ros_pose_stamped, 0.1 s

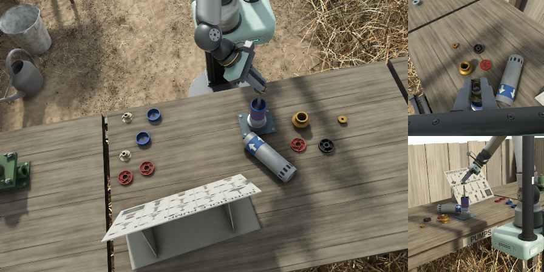R 519 34 249, 35 61 -71, 87 -50 0, 14. Base. Camera 1102 -170 1124, -45 1 -89, 17 98 -8
pose: {position: {x: 0.5187, y: 0.0337, z: 0.2492}, orientation: {x: -0.799, y: -0.462, z: -0.332, w: 0.192}}
gripper: {position: 0.0140}
base: {forward: 0.0000, left: 0.0000, turn_left: 0.000}

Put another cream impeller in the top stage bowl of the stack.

pose: {position: {x: 0.5186, y: 0.0337, z: 0.2427}, orientation: {x: -0.799, y: -0.462, z: -0.332, w: 0.192}}
gripper: {position: 0.0000}
base: {forward: 0.0000, left: 0.0001, turn_left: 0.000}
